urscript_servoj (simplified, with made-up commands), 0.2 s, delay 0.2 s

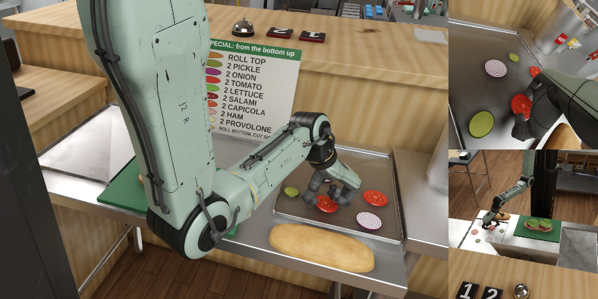R joints -3 2 97 -18 -73 37, 565 -15 8, -9 6 -99, 84 -53 -11, 30, tips 21 23 131, 22 90 132, 8 53 80, -13 50 72. Torso joints 786. Base. Camera -118 -299 609, 61 58 -54, 70 -71 4
servoj([-0.0514, 0.0288, 1.6901, -0.3112, -1.2754, 0.6425])
rq_move(189)
set_thumb([0.021, 0.023, 0.131])
set_index([0.022, 0.090, 0.132])
set_middle([0.008, 0.053, 0.080])
set_ring([-0.013, 0.050, 0.072])
set_torso([0.786])
set_base([0.000, 0.000, 0.0000])

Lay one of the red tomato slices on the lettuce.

servoj([-0.0435, 0.1171, 1.6099, -0.2797, -1.3785, 0.6858])
rq_move(195)
set_thumb([0.021, 0.025, 0.130])
set_index([0.021, 0.088, 0.132])
set_middle([0.008, 0.052, 0.082])
set_ring([-0.013, 0.050, 0.073])
set_base([0.000, 0.000, 0.0003])
